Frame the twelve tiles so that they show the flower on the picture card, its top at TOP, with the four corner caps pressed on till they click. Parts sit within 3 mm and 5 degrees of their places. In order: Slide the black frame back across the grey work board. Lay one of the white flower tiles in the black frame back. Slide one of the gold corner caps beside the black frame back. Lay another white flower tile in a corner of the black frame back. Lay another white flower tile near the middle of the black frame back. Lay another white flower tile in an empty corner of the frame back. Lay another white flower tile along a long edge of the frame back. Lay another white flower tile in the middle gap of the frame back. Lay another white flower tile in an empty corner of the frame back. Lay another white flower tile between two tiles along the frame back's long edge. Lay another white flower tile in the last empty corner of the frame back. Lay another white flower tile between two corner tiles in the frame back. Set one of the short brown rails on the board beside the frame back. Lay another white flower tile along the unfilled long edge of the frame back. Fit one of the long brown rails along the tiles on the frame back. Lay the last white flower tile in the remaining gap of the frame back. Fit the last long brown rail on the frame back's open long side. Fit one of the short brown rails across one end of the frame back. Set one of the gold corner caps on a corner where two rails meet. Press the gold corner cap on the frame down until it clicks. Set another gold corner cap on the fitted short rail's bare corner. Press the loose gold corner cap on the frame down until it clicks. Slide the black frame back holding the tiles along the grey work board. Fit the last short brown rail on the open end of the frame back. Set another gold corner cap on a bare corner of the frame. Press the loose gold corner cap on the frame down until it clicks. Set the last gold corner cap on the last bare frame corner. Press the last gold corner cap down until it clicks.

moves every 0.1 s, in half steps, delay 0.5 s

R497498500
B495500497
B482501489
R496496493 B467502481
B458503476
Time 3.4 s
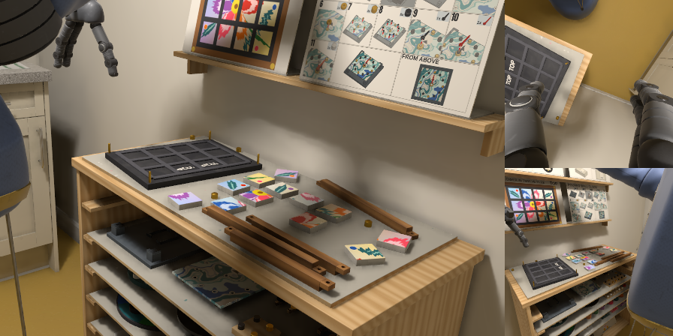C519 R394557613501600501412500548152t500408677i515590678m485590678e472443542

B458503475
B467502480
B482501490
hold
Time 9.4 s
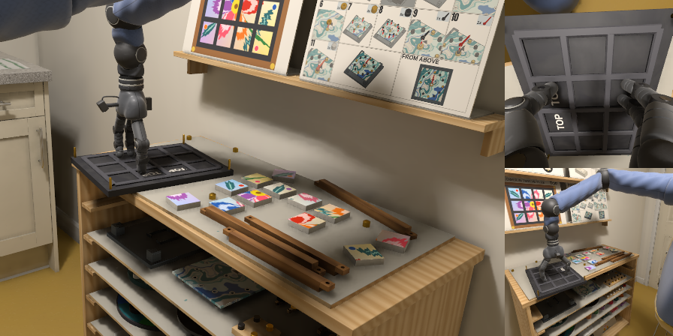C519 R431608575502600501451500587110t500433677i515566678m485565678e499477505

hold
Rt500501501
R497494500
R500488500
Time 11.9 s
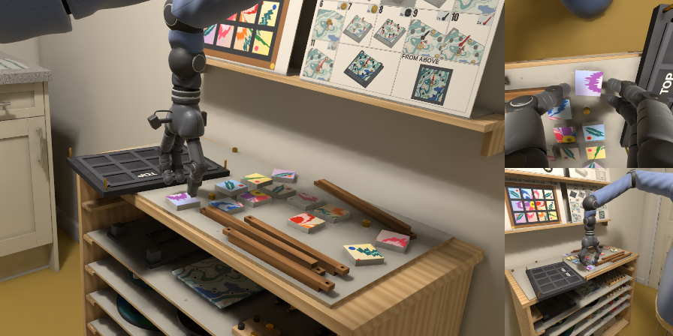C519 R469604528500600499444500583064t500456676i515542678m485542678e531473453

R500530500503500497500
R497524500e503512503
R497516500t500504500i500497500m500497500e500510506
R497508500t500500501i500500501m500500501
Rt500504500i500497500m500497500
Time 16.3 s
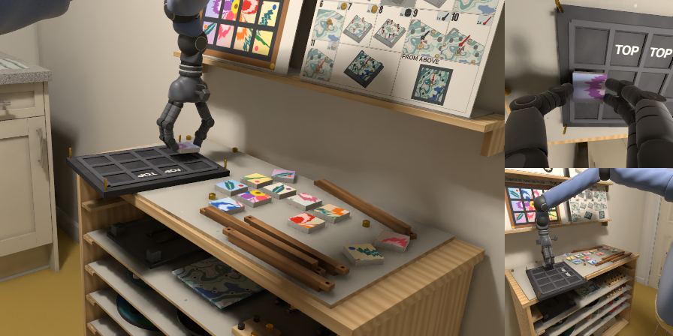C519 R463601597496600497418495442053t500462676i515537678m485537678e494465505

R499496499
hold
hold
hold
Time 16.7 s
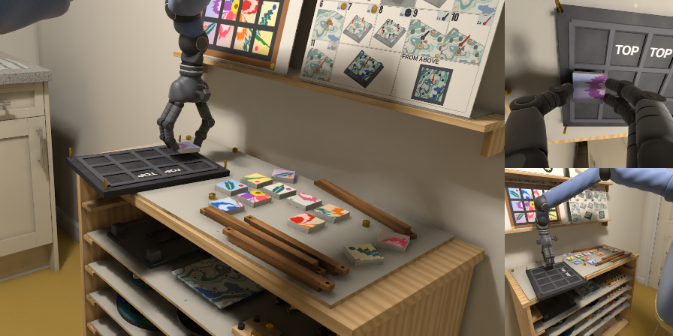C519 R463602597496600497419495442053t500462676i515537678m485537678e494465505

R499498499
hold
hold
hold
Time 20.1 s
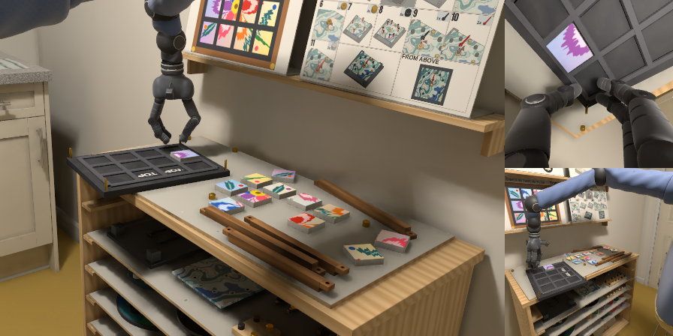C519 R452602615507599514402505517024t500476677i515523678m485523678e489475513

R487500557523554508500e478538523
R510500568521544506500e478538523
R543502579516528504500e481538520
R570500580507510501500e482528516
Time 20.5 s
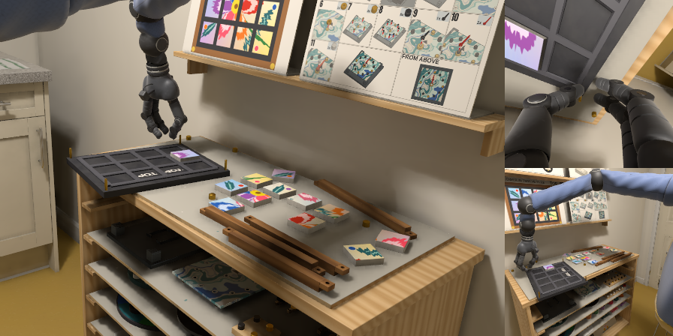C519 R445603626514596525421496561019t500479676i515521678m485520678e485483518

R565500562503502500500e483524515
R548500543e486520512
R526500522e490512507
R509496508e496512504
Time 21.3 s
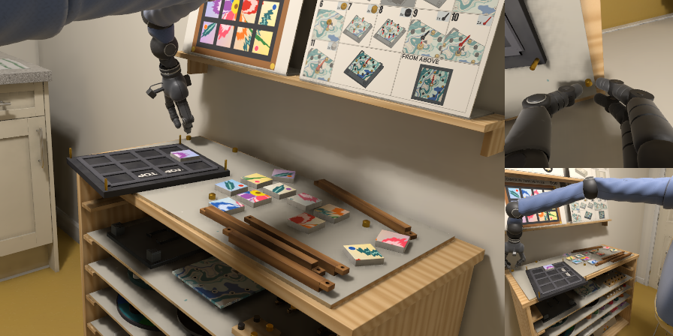C519 R458604653520592534452479585020t500478677i515521678m485520678e477492526

hold
R504512507
R509524514
R506528514
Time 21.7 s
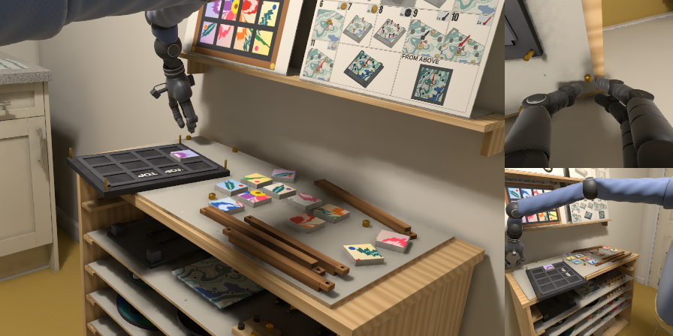C519 R459604653520591535452478585020t500478677i515521678m485520678e477493526

R506522511
R507512513
R509502517
R505498513
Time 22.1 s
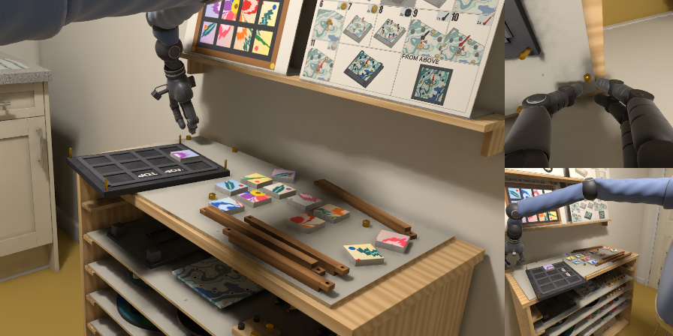C519 R460607655520591535452478585020t500478677i515521678m485520678e476495527

R502498504
hold
Rt500504500i500496500m500497500
Rt500505500i500495500m500496500
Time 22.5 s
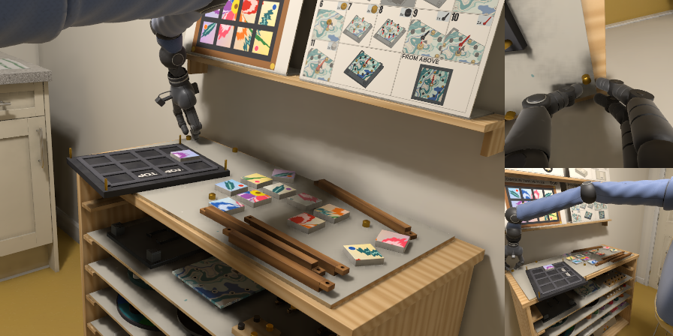C519 R462610658520591535452478585020t500478677i515521678m485520678e474499528

R501500501t500505500m500496500
Rt500505500i500495500m500496500
Rt500501500i500499500m500500501
Rt500504498i500497499m500498499
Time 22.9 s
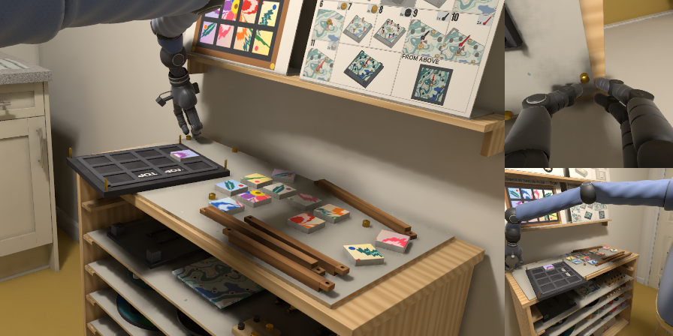C519 R462610658520591535452478585019t500478677i515520678m485520678e473499529

R501496501t500504498i500497499m500497499
Rt500504499
hold
Rt500498502i500500501m500499501
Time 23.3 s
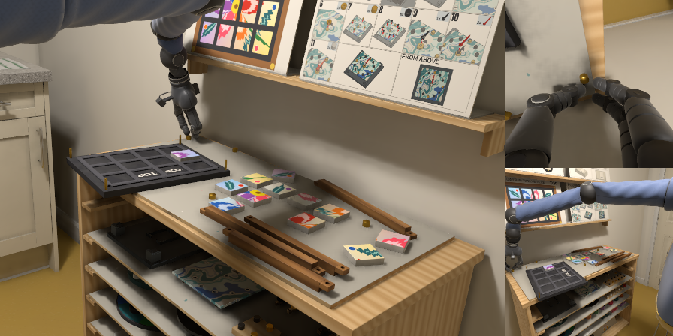C519 R462611658520591535452478585009t500484677i515515678m485516678e473500529

Rt500499500i500500501m500500501
Rt500498501i500501501
R501498499
R498498493
R492498485
R482496475e512494490
R478496468e512490490
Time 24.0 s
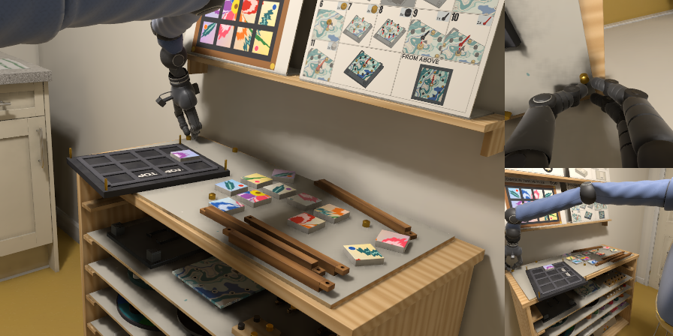C519 R462611659520591535452478585004t500486676i515513678m485513678e473500529

R476496467500500500500t500498501
R478496471
R487498485t500499500
R496498496
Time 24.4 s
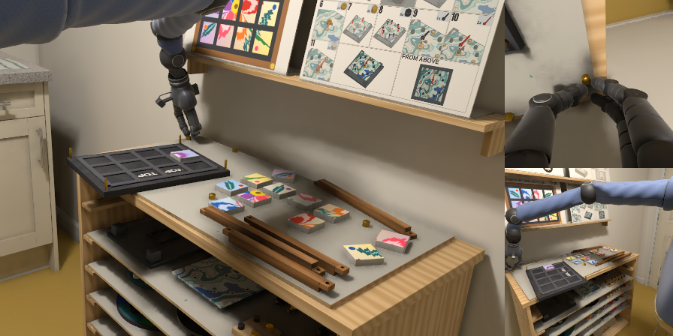C519 R461611656520591535452478585004t500487676i515513678m485513678e476498527

hold
Rt500501500
hold
R500492503
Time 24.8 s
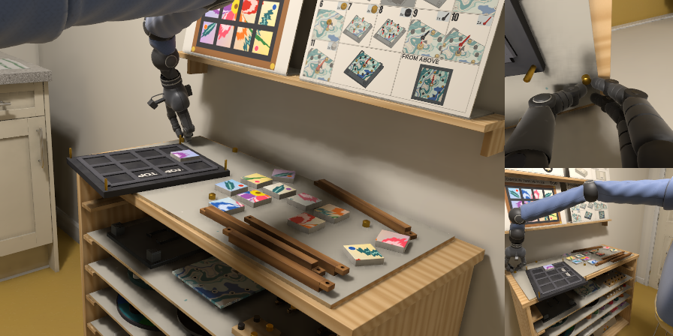C519 R457611650520591536452478585006t500485677i515513678m485513678e479496525

R502486504
R500478503
R501472499t500495500i500504500m500504500
R514478488503494500500t500492500i500507500m500507500
R530490477507486501500i500507500m500507500
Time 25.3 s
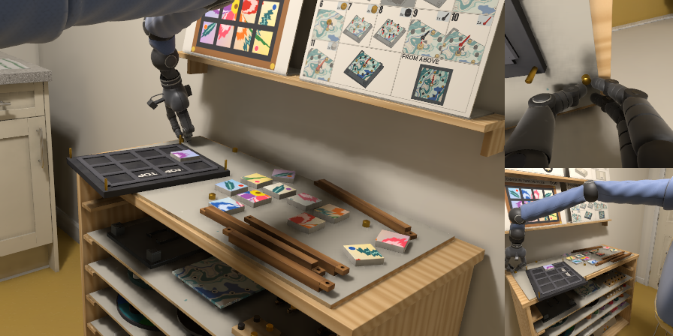C519 R457611650520591535452478585005t500486677i515513678m485513678e479496525

R551494463511480500500e579492440
R564492453516474498500e591484424
R573490446517470497500e599482407
R580492438520468497500e603492394
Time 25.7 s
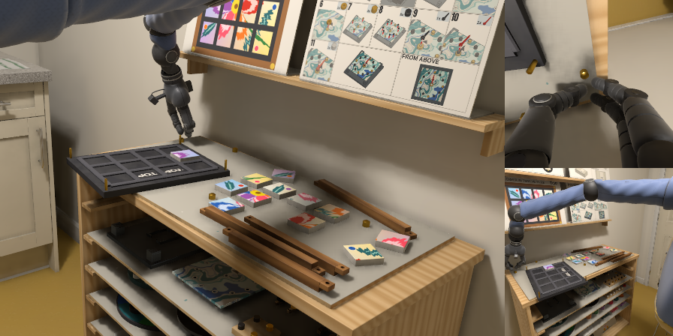C519 R458606651520591536451478584008t500484677i515515678m485515678e481494523

R585492437521466495500e603502383
R585492440521466495500e593510381
R574494448520472494500e576516393
R560498460518478495500e556520418
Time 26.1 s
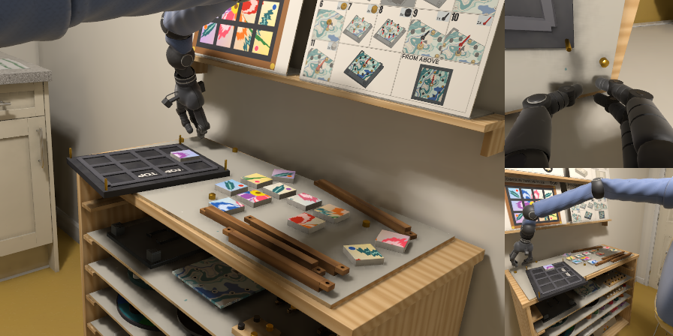C519 R470605642514587547438471573020t500478677i515520678m485520678e501489506

R539506479513484495500
R524510495508492497500
R509508503504496498500
R501502501
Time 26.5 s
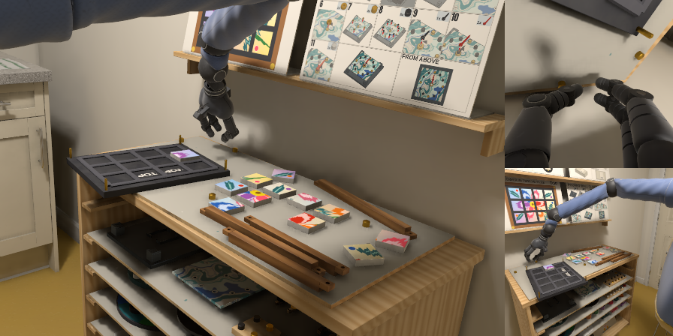C519 R489604630505579562421465551020t500478677i515521678m485521678e521489481

hold
hold
hold
hold
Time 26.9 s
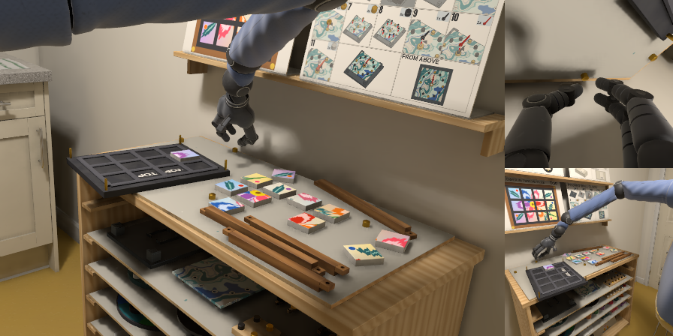C519 R497605626501573568416464540020t500478677i515521678m485521678e525492474

hold
hold
hold
R497498500
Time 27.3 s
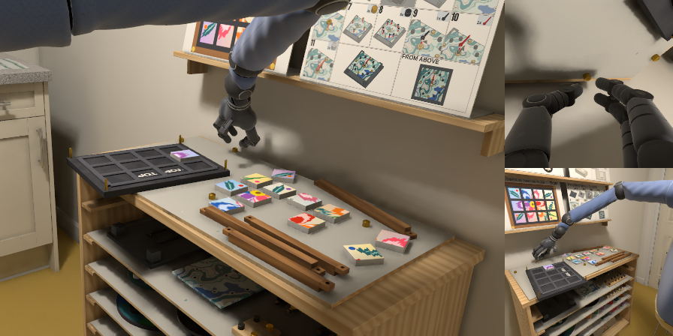C519 R497606626501573568415464539020t500478677i515521678m485521678e526492474

hold
hold
R497496500
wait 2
R499506510
R499514521
R498518523
R498516520
R498510517500500500500
R499502516t500503500i500496500m500497500
R500498511t500505500i500495500m500495500
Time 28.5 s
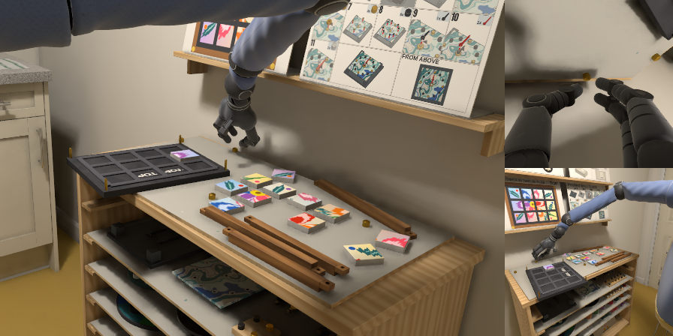C519 R497607628500573568415464539020t500478677i515521678m485521678e524494477

R499500510i500495500
R500500508t500505500i500495500m500495500
R500502506t500502499i500498499m500498499
R499502499t500504499i500496499m500497499
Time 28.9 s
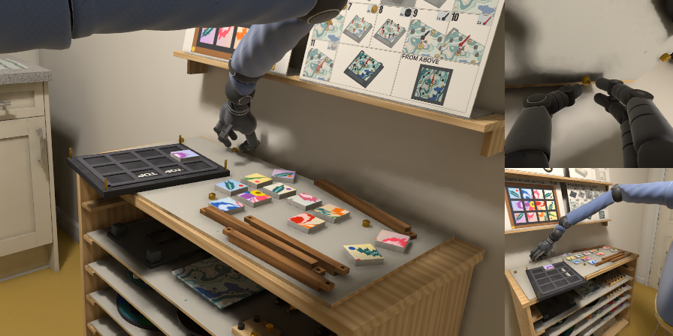C519 R497611632500573568415464539020t500478677i515521678m485521678e523497480

R498502487t500501500i500499500m500499500e508494486
R498502470t500503499i500497499m500498499e513488474
R497496453e520494464
R493494435i500495498m500498499e524496457
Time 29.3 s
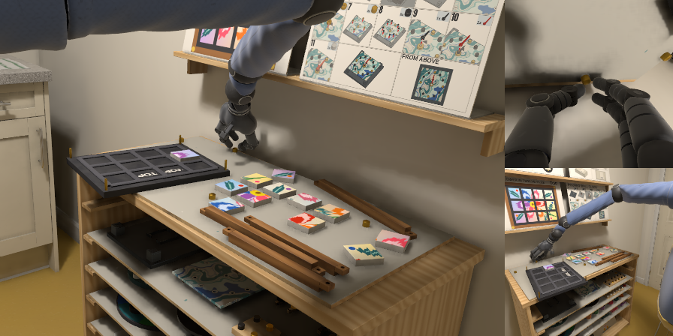C519 R497610632500573568415464539009t500484677i515515678m485515678e522498481

R492494427e526496453
R492496429t500501500i500496499
R494498437
R497498445m500500501
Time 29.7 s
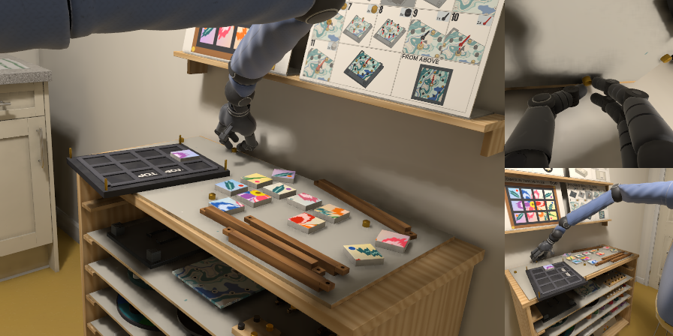C519 R497611630500573569415464539005t500487676i515515678m485513677e525496477

R496498455i500499500e513498469
R496498475
Ri500498499
hold
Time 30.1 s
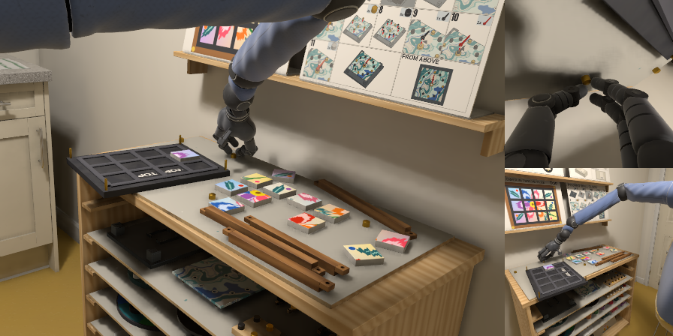C519 R497611615501573569415464539003t500487675i515513677m485512677e530494465

R497498500
hold
hold
hold
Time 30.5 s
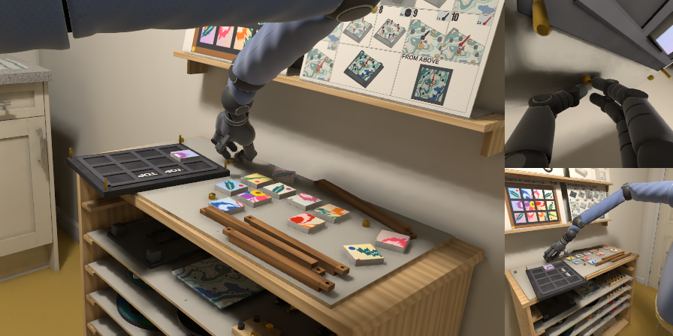C519 R496611607500573568415464539004t500487676i515513678m485512677e532493460

hold
R499494504
R499488507
R499478504
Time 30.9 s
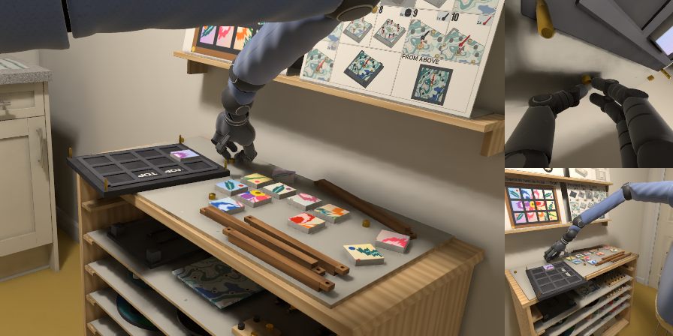C519 R496611607500573568415464539003t500487676i515513678m485512678e532493460

R501470499499500499500i500499500
R512476487496500496500t500492501i500507501m500507501
R525486474493498493500t500478502i500521502m500521501
R541492459490494493500t500473501i500529501m500528500e513502466
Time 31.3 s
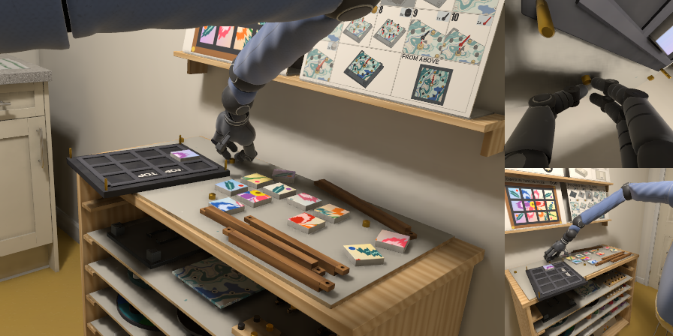C519 R496611607500573568415464539003t500487676i515512677m485512678e532493460

R552492450486492492500t500475500i500524500m500524500e516504457
R559492443484492491500i500516499m500516499e512492461
R559490443484492491500e508478466
R559490443483492489500m500503500e510494463
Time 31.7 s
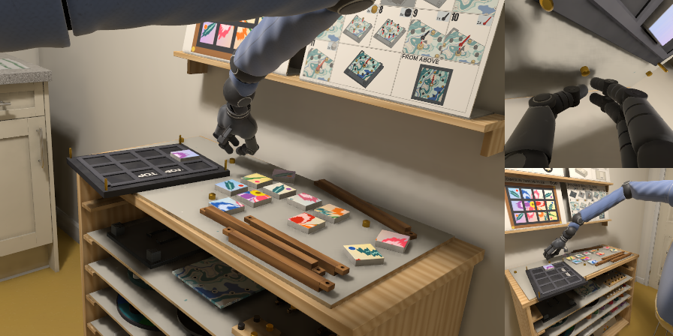C519 R499606606502575567415466540008t500484676i515514678m485515678e533489457

R561490445483492489500e512510464
R557494449483492492500e508500471
R550494453484494493500e502488483
R533496468489494495500e500488492
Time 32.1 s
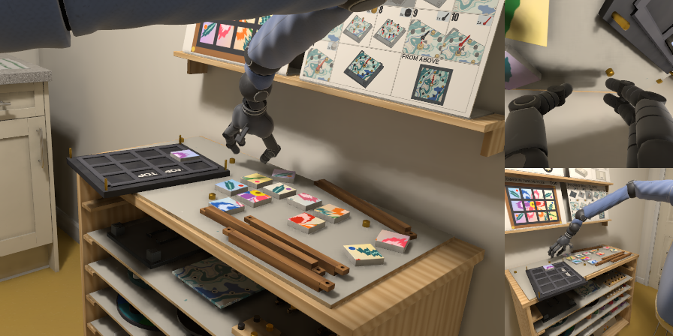C519 R511605594503581559411476537063t500456677i515541678m485542678e536487448

R524498481493496496500
R512498490496498496500
R504498496
hold
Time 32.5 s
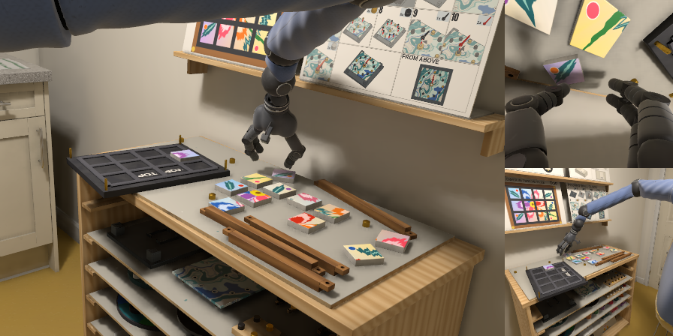C519 R525604582505587549407486534066t500455677i515543678m485543678e538486440

hold
hold
hold
hold
